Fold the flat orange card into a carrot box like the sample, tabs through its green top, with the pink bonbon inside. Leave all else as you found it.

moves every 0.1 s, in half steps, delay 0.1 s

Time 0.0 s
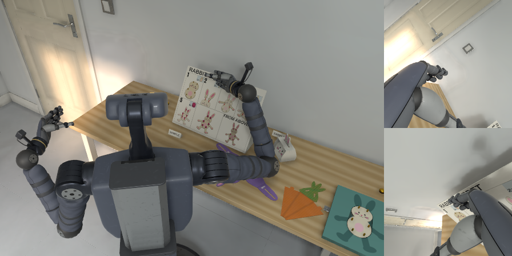C540 R526667546411495545540538583096t515488623i521606624m504606625r487607622l472604602e581728466 L375687495577489563564508424096t515512623i521394624m504394625r487393622l472396602e384766421

hold
R500496500 L500494500
R500482500e500482500 L500482500e500482500
R500466500e501466498 L500466500e503466499
R501452498e500454500 L501454498e498454499
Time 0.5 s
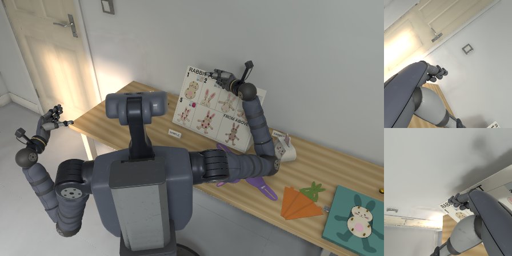C540 R526663546411495545540538583096t515488623i521606624m504606625r487607622l472604602e581724466 L375683495577489563564508424096t515512623i521394624m504394625r487393622l472396602e383762421

R501446498e503448505 L501446498e490452505
R500448500e501450504 L500448500e492454506
R499456502e499456502 L499456502e499458502
R500462500e498460499 L500462500e503460499
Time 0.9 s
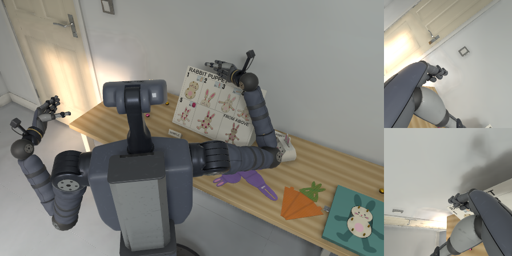C540 R526651546411495545540538583096t515488623i521606624m504606625r487607622l472604602e582714467 L375671495577489563564508424096t515512623i521394624m504394625r487393622l472396602e382752422

R500462500e501462498 L500462500e503460499
R498468499e499466496 L500468500e508462494
R498482499e498478493 L500482500e513474492
hold
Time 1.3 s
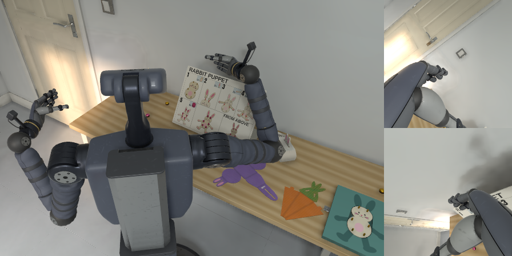C540 R525646545411495545540538583096t515488623i521606624m504606625r487607622l472604602e581707466 L375666495577489563564508423096t515512623i521394624m504394625r487393622l472396602e383745421

hold
hold
hold
hold
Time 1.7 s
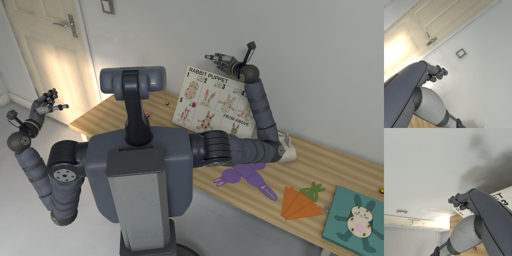C540 R525646545411495545540538583096t515488623i521606624m504606625r487607622l472604602e581707466 L375666495577489563564508424096t515512623i521394624m504394625r487393622l472396602e384745420

Lm500503500
Li498500500m500520498r500513502l500503502
Li496500500m500547483r501546492l502524507
Li495500500m502556459r502561468l506556494
Lm502539454r502550450l507561465
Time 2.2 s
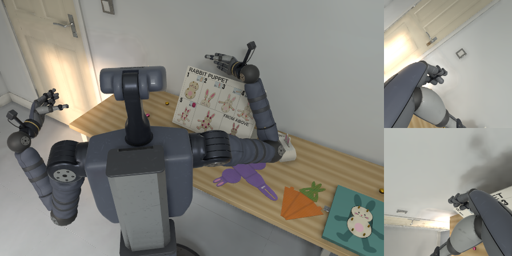C540 R525646546411495545540538583096t515488623i521606624m504606625r487607622l472604602e581707466 L375666495577489563564508424085t515512623i518395624m504430616r488425620l473411608e384745421

Li498500500m502516467r501520456l504538454
Lr501504475l501510464
Ll500500488
Ll501500498
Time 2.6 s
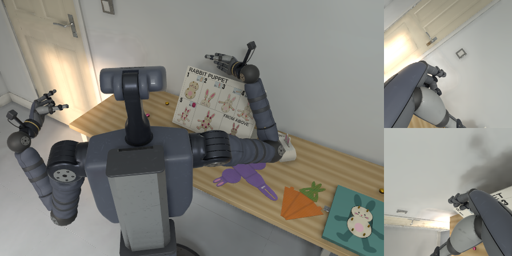C540 R525646546411495545540538583096t515488623i521606624m504606625r487607622l472604602e581707466 L375666495577489563564508424071t515512623i516395624m506457575r490459569l478462563e384745421

Rm500497500 Lr500500498l501500498
Ri498500500m500480498r500487501l500497502 Ll501500498
Ri496500500m501453483r500460494l502476507
Ri495500500m502444459r502439468l506444494 Ll500499499
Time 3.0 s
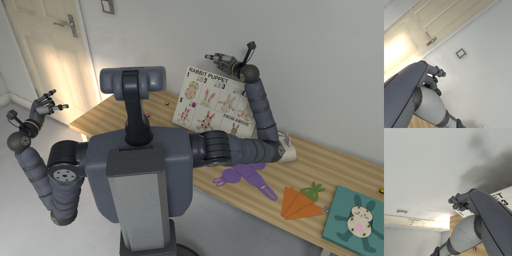C540 R525646546411495545540538583091t515488623i519606624m504583622r487590622l472598606e581707466 L375666495577489563564508424071t515512623i516395624m506457575r490460566l479462561e384745421

Rm502460454r503449451l507439465
Ri498500500m501484467r502475453l504462454
Rm501497486r501495474l501490464
Rl500501488
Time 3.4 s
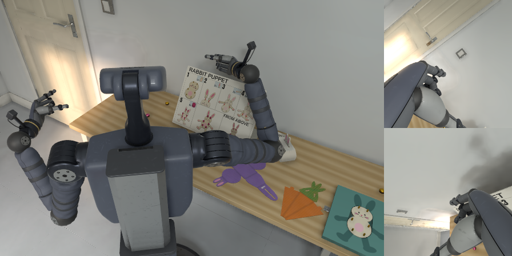C540 R525646546411495545540538583071t515488623i516605624m506543576r490540569l478538565e581707466 L375666495577489563564508424071t515512623i516395624m506457575r490460566l479461560e384745421

Rr500500497l501500498 Lt500498500i500501500
R496516492513488487500l501500498 L518514523501506515500t500490501i500509501
R491538482526472471500l501500498 L543532556505516537500t500487501i500512501
R488552477536462461500 L561544577505520550500t500487499i499516496
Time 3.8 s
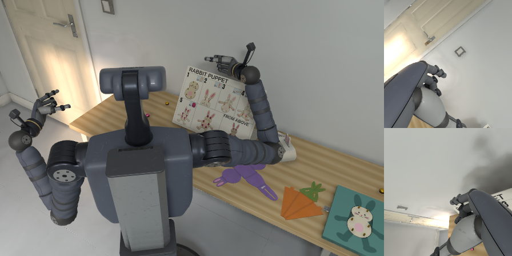C540 R524650543407500536535526590072t515488623i516605624m506543575r490540566l479538561e581710462 L379669500581498559558517420058t515504624i516403625m506457575r490460566l479461560e383745422

R487556477538460460500l500501499 L564548582505520554500t500488493i500514489
R483554474539458458500 L564548580505522554500t500487485i500514483e479484537
R481552473539458458500e485522493 L564548580505522554500t500489484i500506490e477480545
R481554473539460458500e485518501 L566548580505520554500t500495491i500503493e475476551
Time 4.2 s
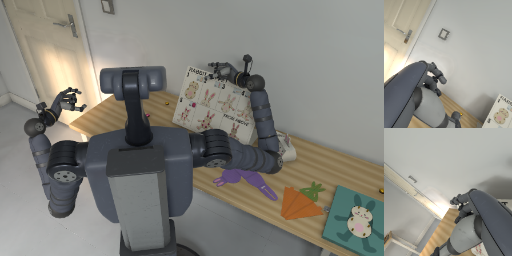C540 R521662537403523510508492599072t515488623i516605624m506543575r490540566l479539560e579716458 L394681517584529545533539414032t516487611i515421610m506457575r490460566l479461560e379741430

R481554473539460458500e488512505 L566548580505520554500t500498498i500500501m500500499e476474555
R481554473540458456500 L566548580507520555500t500496500i500504499m500500498r500500499l500500498
R480552472539458458500 L566548580507522555500t500499500i500500499m500499500r500501500l500500499
R478554472539460458500 L569548579505520554500t500497499i500503498m500500499r500500499
